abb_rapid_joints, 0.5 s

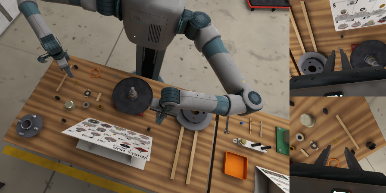R joints 106 85 -120 137 -100 79 -83, 371 -422 115, 1 1 -100, -70 -71 -1, 55. L joints 85 45 -80 122 90 -98 78, 505 197 202, 0 0 -100, 0 -100 0, 20. Torso joints 785. Base. Camera 781 140 1044, -39 -6 -92, -29 96 6
T_ROB_R: MoveAbsJ [106.3,85.0,-120.4,136.6,-99.6,78.6,-83.3], vmax, fine, tool0;
T_ROB_R: g_MoveTo 54.6;
T_ROB_L: MoveAbsJ [84.9,44.5,-79.6,122.5,90.4,-97.7,77.8], vmax, fine, tool0;
T_ROB_L: g_MoveTo 19.6;
Set_torso [785.2];
Set_base [0.0,0.0,0.0];

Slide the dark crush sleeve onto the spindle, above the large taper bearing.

T_ROB_R: MoveAbsJ [106.0,109.5,-120.6,133.8,-104.9,82.2,-108.8], vmax, fine, tool0;
T_ROB_L: MoveAbsJ [84.9,44.5,-79.6,122.3,90.4,-97.8,77.7], vmax, fine, tool0;
Set_base [0.1,-0.1,0.0];
